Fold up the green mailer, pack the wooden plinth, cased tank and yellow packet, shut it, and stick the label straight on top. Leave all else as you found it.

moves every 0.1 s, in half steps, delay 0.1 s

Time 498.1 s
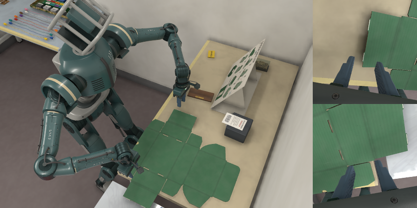C550 R463823415511599507451511414040e386759387 L525823520499599488449489414040e511760599

R480534577502498507500e524518503 L422534482505500506500
R492544579502498507500 L425546472
R499544571 L434546471503500503500e509532459
R498530546501500503500 L458530480
L486510491502500501500
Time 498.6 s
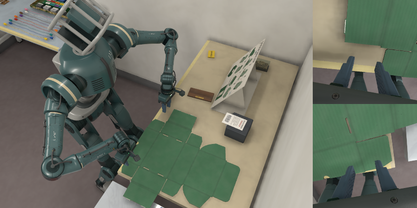C550 R457832436505599509451511414040e393766389 L503832514495600491449490414040e512767592

hold
hold
R507492458 L523492499
R515484419500498500500 L547484498500498500500
R519478399500496500500 L558478495500496500500
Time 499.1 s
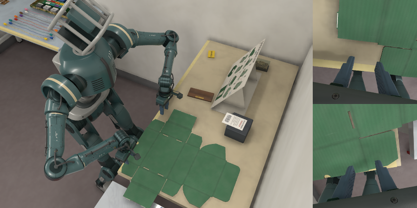C550 R457832435505599509451511414040e392765389 L504832514495600492449491414040e512767592

R519478401 L558480497
R517478400500496500500 L558480497500496500500
R519478401 L558480497
R517480400497496501500 L558480495500496500500
R519482401 L558482495
